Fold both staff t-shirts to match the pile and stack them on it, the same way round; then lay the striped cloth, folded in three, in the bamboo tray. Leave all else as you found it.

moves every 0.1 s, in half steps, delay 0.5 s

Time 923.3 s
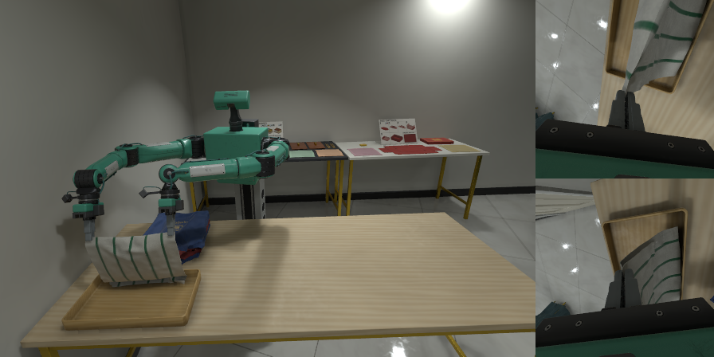C520 R333639469501593462498538593003e325590583 L407639470501592462498538592003e490591532

R506528471489500501500 L502526469490502499500
R504526470490500499500 L504528470489500501500
R504526470490500499500 L504528470489500501500e481518503
R504528470489500501500 L504528470489500501500
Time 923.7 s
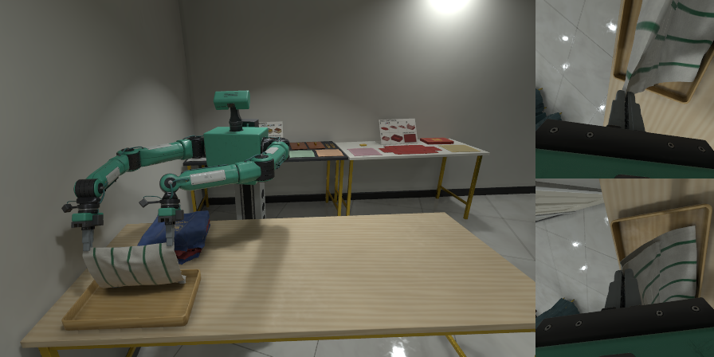C520 R334646462502589455498545589003e327595581 L407646464501590455498545590003e489595532

R503528472489500501500 L504526470490500499500
R503528472490500499500 L503528472490500499500
R503526472490500499500 L504526470490500499500
R503526472489500501500 L504526468489500501500
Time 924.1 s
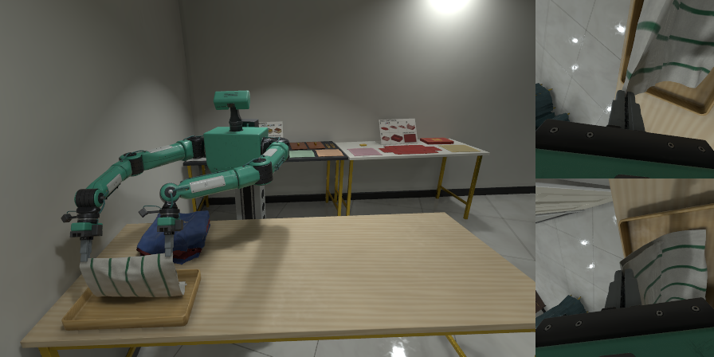C520 R334652455501586449498551586003e332600577 L407652457501586450498550586003e487599532

R505526474491500502500 L503526472489500501500
R504514486494502500500 L504514485
R504502499 L503502497
hold
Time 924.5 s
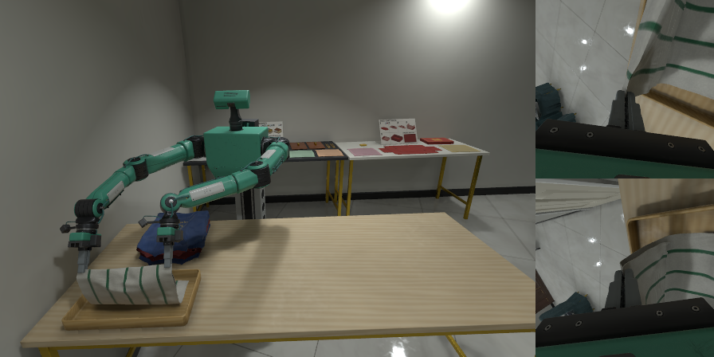C520 R334658449502583444498556583003e338605573 L408658451502583444499556583003e484602533

hold
R504496507
hold
R506496508
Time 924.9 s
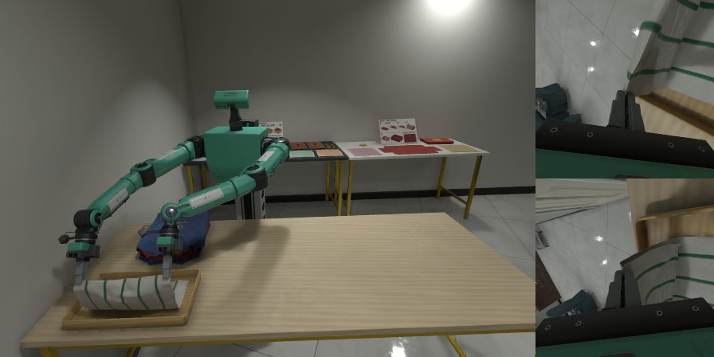C520 R334664442502579439498561579003e347610569 L408664444501579439498561579003e481606534

R508496510
hold
hold
hold
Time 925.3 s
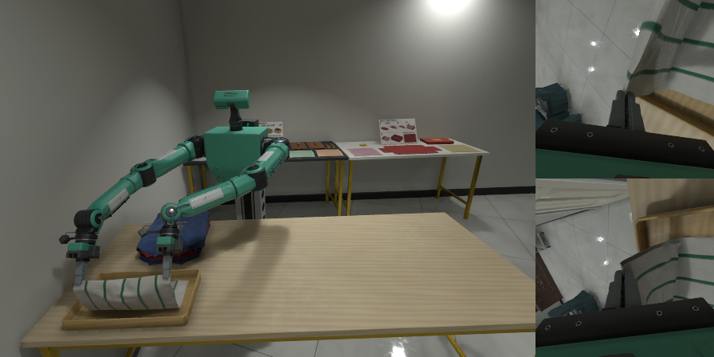C520 R334664442501579438499562579003e347610569 L408664444501579439498561579003e481606534

R504496507
hold
hold
hold
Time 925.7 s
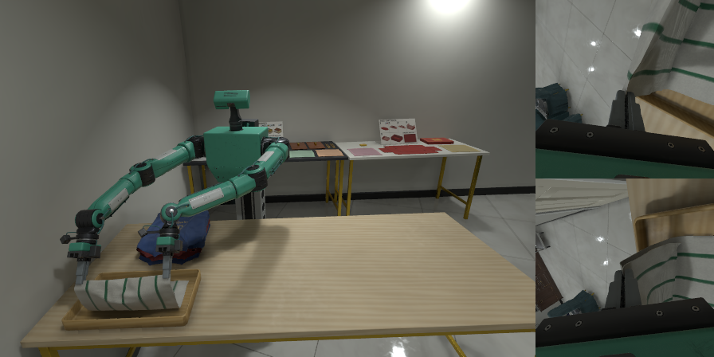C520 R335664443501579438499562579003e346610569 L408664444501579439498561579003e481606534

hold
hold
hold
hold
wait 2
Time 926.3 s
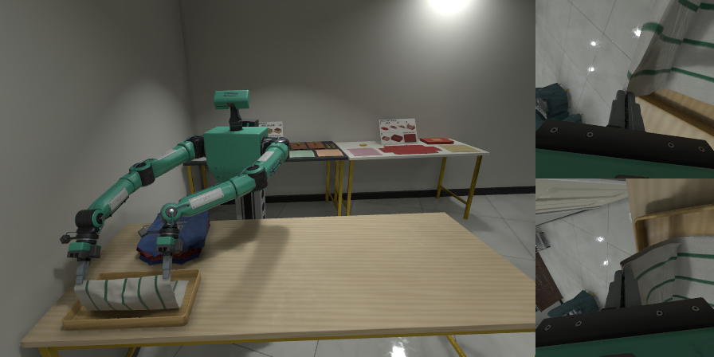C520 R335664443501579438499562579003e345610570 L408664444501579439498561579003e481606534

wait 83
R504494509 L503498505
R503492519506500502500 L504496518506500500500
R501492533512500501500 L502494532512500501500
R503496542515500500500 L502496538515500500500
R501502542513500499500 L502504538513500499500
R503510536510498501500 L501514535510500501500
R502518532510500501500 L502520532508500500500
R502522530508500500500 L503524528508500500500e501508502
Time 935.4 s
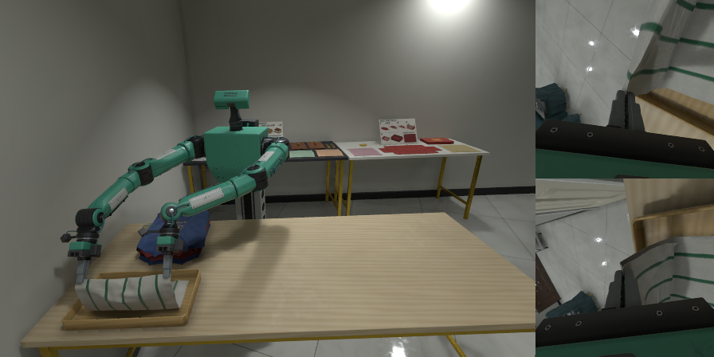C520 R335664445501580441498559580003e344609570 L408664446501581441499559581003e481606534

R504524530506500500500 L503524526508500500500
R502522530506500500500 L503522526
R500520529506500500500 L502522530506500502500
R503520528 L502524530506500500500
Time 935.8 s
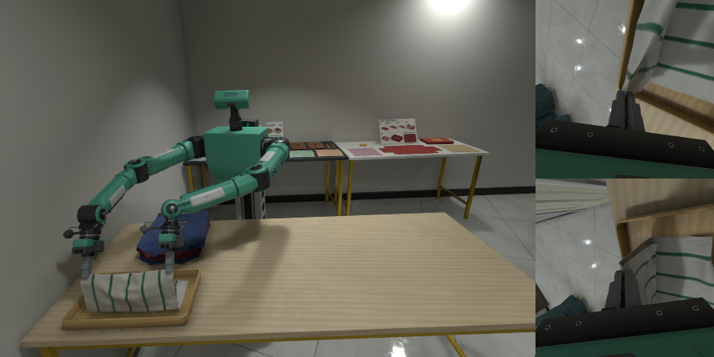C520 R335665451501585447498553585003e337607574 L407665453501585447498553585002e484606533

R502522530506500502500 L503524528506500500500
R500522529506500502500 L501522527506500500500
R500522529506500500500 L501522527506500502500
R500522529506500500500 L503522528506500502500
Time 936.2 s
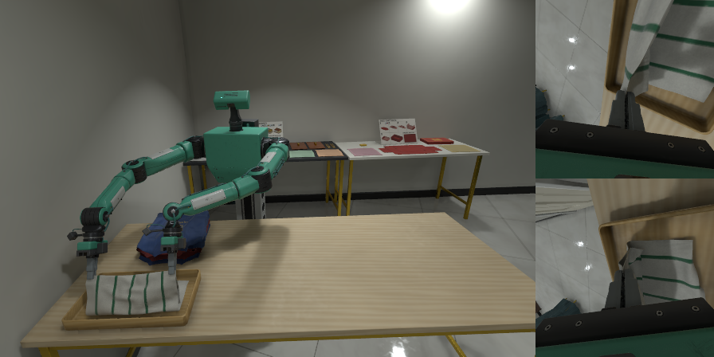C520 R334671457501588452498548588003e333608576 L407671458501587452498548587002e486607533

R503520528 L503522528
R503522528504500501500 L503522528504500499500
R501522527506500500500 L501524527506500500500
R501524525506500500500 L501526525506500500500
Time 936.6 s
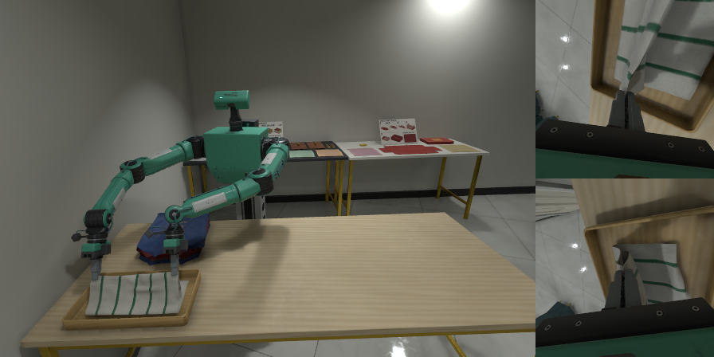C520 R334676463501589455498545589003e329609579 L407676464501590456498544590002e487610533

R502526523506500500500 L503528521506500502500
R503528521 L503528521506500502500
R503526521506500502500 L501526521506500500500e493510504
R503526521506500502500e505510497 L501526521504500499500
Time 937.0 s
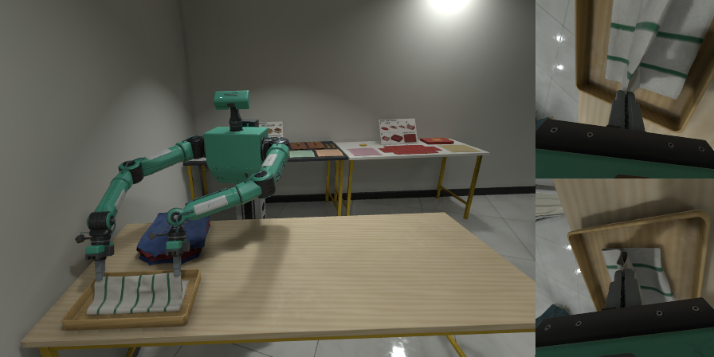C520 R334681468501591459498541591003e326611582 L407681469501591459498541591002e489613533

R503526521506500500500e507510498 L501526521504500499500
R501524519e504512499 L503528519506500502500
R503528521504500501500 L503528519
R501528519504500501500 L504530518504500501500
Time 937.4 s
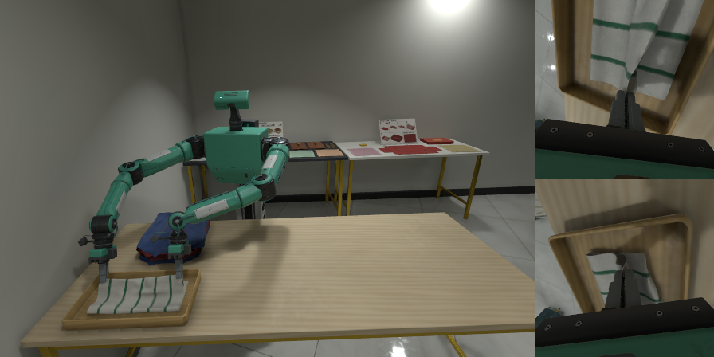C520 R334687472501593462498538592003e324613584 L407687474501593463498537593002e490616533

R502526517 L502526517
R501516511 L501516511
hold
R503496503
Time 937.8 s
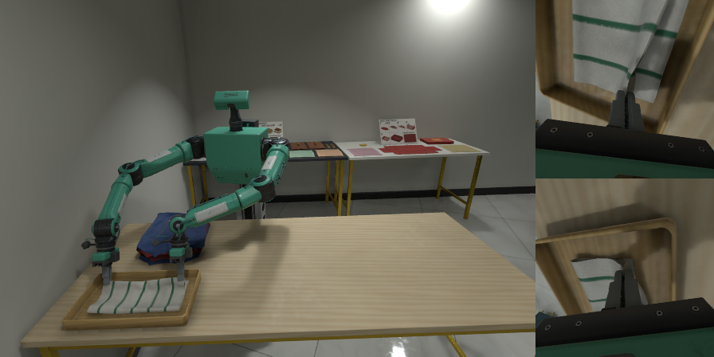C520 R334693476501594465498535594003e324614585 L407693478501594466498534594002e489618533

L503498503
hold
hold
hold
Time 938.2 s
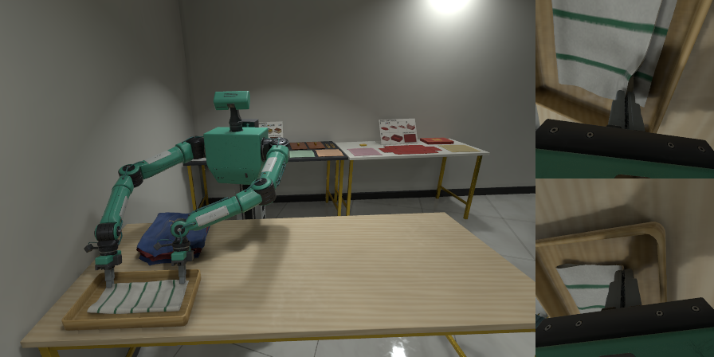C520 R334698479501594467498533594003e323617586 L407698480501594467498533594002e489621534

R500496500
R499496498
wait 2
R502498501502500501500 L501498502502500501500
R503496503504500501500 L502498509504500499500
